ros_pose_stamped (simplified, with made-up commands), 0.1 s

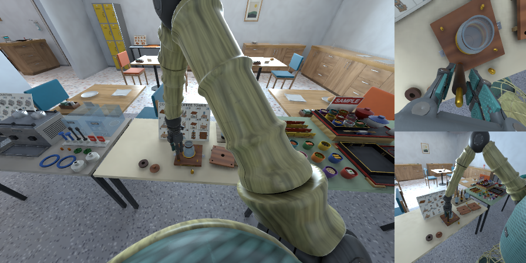R 683 -178 139, 0 0 -100, -95 -30 0, 33. Base. Head -27 41. Camera 126 -38 772, 67 -34 -65, -45 -89 0
pose: {position: {x: 0.6832, y: -0.1776, z: 0.1393}, orientation: {x: -0.808, y: 0.590, z: -0.002, w: 0.001}}
gripper: {position: 0.0329}
base: {forward: 0.0000, left: 0.0000, turn_left: 0.000}
head: {pan: -0.468, tilt: 0.714}

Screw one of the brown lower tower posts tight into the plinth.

pose: {position: {x: 0.6840, y: -0.1797, z: 0.1406}, orientation: {x: -0.909, y: 0.417, z: -0.001, w: 0.001}}
gripper: {position: 0.0363}
